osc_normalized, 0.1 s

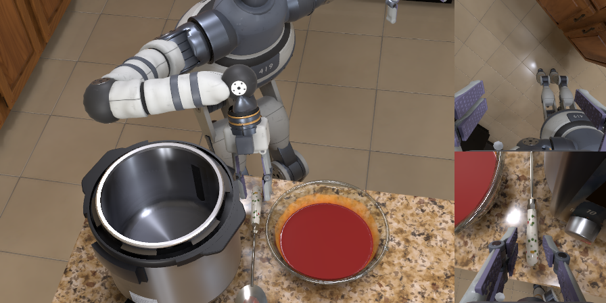R 435 -266 54, 40 -17 -90, -60 -79 -12, 38. L 344 220 214, 0 0 -100, 0 -100 0, 120. Camera 1164 -701 1200, -57 30 -77, 54 84 -8

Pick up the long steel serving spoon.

[0.007, -0.002, -0.016, -0.006, -0.011, 0.008, 0.37, 0.000, 0.000, 0.000, 0.000, 0.000, 0.000, -1.00]
